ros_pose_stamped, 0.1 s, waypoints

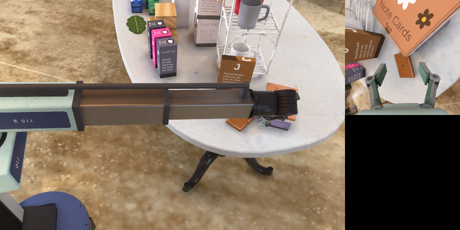R 931 25 82, 10 58 -80, 26 -80 -55, 78. Base. Camera 474 -583 834, 15 65 -74, 98 -22 1
pose: {position: {x: 0.9314, y: 0.0253, z: 0.0821}, orientation: {x: -0.944, y: -0.108, z: -0.088, w: 0.300}}
gripper: {position: 0.0778}
base: {forward: 0.0000, left: 0.0000, turn_left: 0.000}

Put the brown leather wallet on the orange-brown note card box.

pose: {position: {x: 0.9224, y: 0.0355, z: 0.0791}, orientation: {x: -0.961, y: -0.160, z: -0.061, w: 0.219}}
gripper: {position: 0.0828}
base: {forward: -0.0005, left: 0.0004, turn_left: 0.000}
